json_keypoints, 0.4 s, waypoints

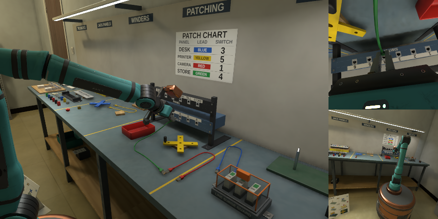R 442 -586 924, 60 -47 -65, 62 79 0, 12. Base. Camera -508 -619 1284, 95 7 -31, 7 -100 0
{"arm": {"points": [370.4, -529.1, 1002.0, 432.1, -597.9, 923.9, 451.7, -573.1, 923.9]}, "base": [0.0, 0.0, 0.000]}

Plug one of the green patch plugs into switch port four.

{"arm": {"points": [384.6, -548.2, 998.9, 454.2, -611.9, 924.1, 466.0, -595.8, 924.0]}}
